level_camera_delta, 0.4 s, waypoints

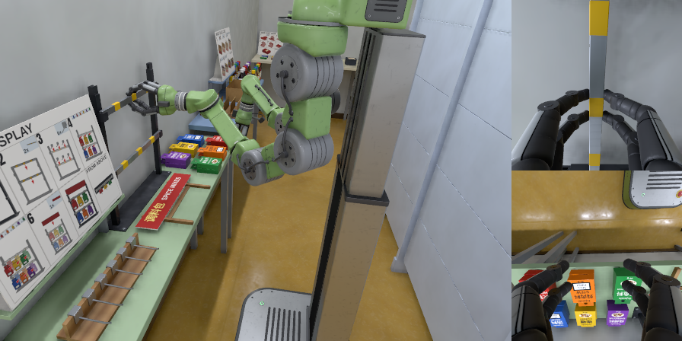R -43 578 1382, -17 99 2, -13 0 -99, 79, tips 18 -48 147, 18 47 147, -18 47 147, -18 -47 147. L -381 313 1065, -99 1 14, 1 100 0, 13, tips 18 14 146, 18 -15 146, -18 -16 146, -18 14 146. Base. Camera 698, 3 47 88, 100 -6 0

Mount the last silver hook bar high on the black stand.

R500500500500500500501t500500500i500501499m500501499r500500500 L500506500500500500487t500488495i500518492m500518493r500482492 B500500500
